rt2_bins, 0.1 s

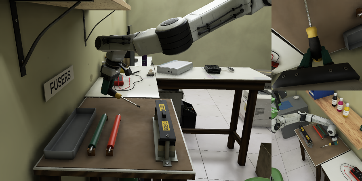R 904 -115 76, 28 -11 -95, 31 95 -2, 32. Base. Camera 698 876 398, 7 -95 -31, -100 -7 0

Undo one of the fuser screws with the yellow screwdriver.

0 117 129 136 121 115 108 255 128 128 128
